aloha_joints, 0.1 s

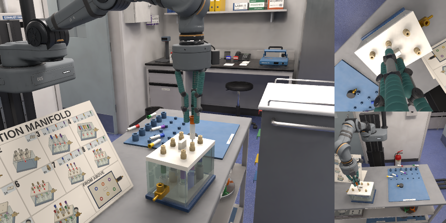R joints 6 -4 60 47 -25 85 -28, 720 -35 239, 2 -1 -100, 3 -100 1, 17. Torso joints 939. Base. Camera 967 -756 509, -39 87 -31, 92 40 -3
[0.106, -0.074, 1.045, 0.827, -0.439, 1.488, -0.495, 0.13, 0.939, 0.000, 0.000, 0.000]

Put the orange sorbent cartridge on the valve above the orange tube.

[0.108, -0.077, 1.051, 0.854, -0.422, 1.443, -0.477, 0.08, 0.939, 0.000, 0.000, 0.000]
